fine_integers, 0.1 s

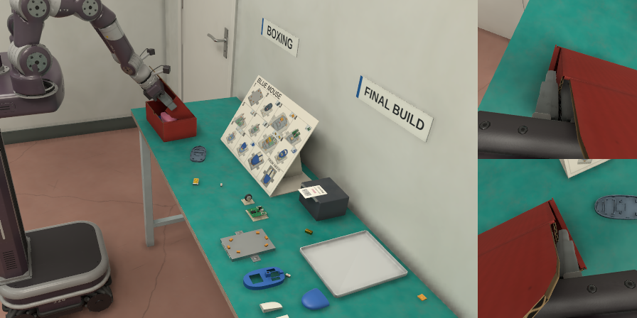R 528 -107 946, 64 -10 -77, -19 -98 -3, 7. L 525 75 943, 65 10 -75, 18 -98 3, 7. Base. Camera 85 -1668 1698, 37 77 -52, 92 -40 6
52754,-10740,94554,28990,-2965,10600,679,52490,7471,94280,-28934,-2834,-10911,713,0,0,0

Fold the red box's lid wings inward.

51895,-10327,92691,28909,-2664,10849,610,51583,7392,92440,-28895,-2838,-11038,437,5,12,7
